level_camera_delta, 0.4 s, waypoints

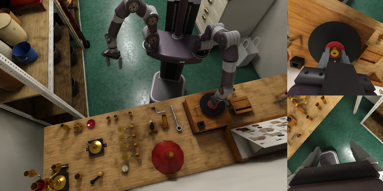R -271 1057 708, -4 90 -43, -92 13 36, 94. L 435 1120 415, 1 100 -1, 92 -1 39, 36. Base. Camera 1289, -5 92 40, 100 5 0

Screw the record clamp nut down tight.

R500500500 L501500500500479500500 B500500500
